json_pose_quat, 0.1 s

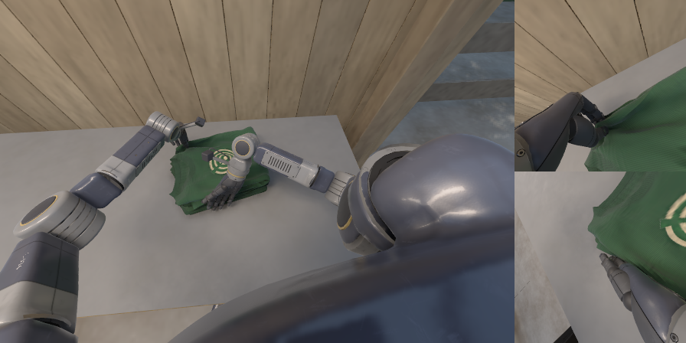R 320 -29 100, -79 46 -41, 57 31 -76, 29, tips 56 104 74, 27 143 97, 4 153 102, -18 145 97, -40 123 85. L 673 -16 86, 0 0 -100, -99 15 0, 1, tips 16 -39 124, 20 -55 126, 5 -54 126, -13 -54 122, -29 -55 110. Base. Head -28 58. Camera 95 -33 688, 46 -25 -85, -47 -88 0
{"right": {"position": [0.320, -0.029, 0.100], "rotation": [0.529, -0.575, -0.611, 0.125], "gripper": 0.029, "thumb": [0.056, 0.104, 0.074], "index": [0.027, 0.143, 0.097], "middle": [0.004, 0.153, 0.102], "ring": [-0.018, 0.145, 0.097], "little": [-0.040, 0.123, 0.085]}, "left": {"position": [0.673, -0.016, 0.086], "rotation": [0.003, 0.653, -0.757, 0.000], "gripper": 0.001, "thumb": [0.016, -0.039, 0.124], "index": [0.020, -0.055, 0.126], "middle": [0.005, -0.054, 0.126], "ring": [-0.013, -0.054, 0.122], "little": [-0.029, -0.055, 0.110]}, "base": [0.000, 0.000, 0.000], "head": [-0.489, 1.014]}

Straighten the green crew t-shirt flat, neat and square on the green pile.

{"right": {"gripper": 0.030, "index": [0.026, 0.143, 0.096], "ring": [-0.018, 0.146, 0.097]}, "left": {"gripper": 0.037, "thumb": [0.015, -0.019, 0.124], "index": [0.021, -0.074, 0.125], "middle": [0.004, -0.075, 0.126], "ring": [-0.013, -0.073, 0.122], "little": [-0.028, -0.075, 0.110]}, "head": [-0.488, 1.014]}
